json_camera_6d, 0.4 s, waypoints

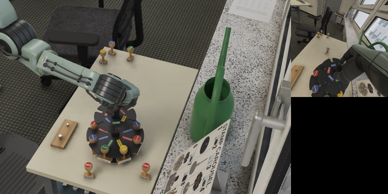R -98 38 1522, -22 61 76, 55 -57 61, 13, tips 19 33 149, 21 78 151, 8 53 90, -13 49 80. Camera 2032, 4 -71 -70
{"arm": {"position": [-0.098, 0.038, 1.522], "rotation": [-0.807, -0.550, 0.215, 0.549, -0.566, 0.614], "gripper": 0.013, "thumb": [0.019, 0.033, 0.149], "index": [0.021, 0.078, 0.151], "middle": [0.008, 0.053, 0.090], "ring": [-0.013, 0.049, 0.080]}}

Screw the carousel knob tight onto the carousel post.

{"arm": {"position": [-0.098, 0.038, 1.522], "rotation": [-0.697, -0.643, 0.317, 0.692, -0.487, 0.532], "gripper": 0.000, "thumb": [0.021, 0.054, 0.143], "index": [0.024, 0.055, 0.144], "middle": [0.008, 0.053, 0.084], "ring": [-0.013, 0.049, 0.074]}}
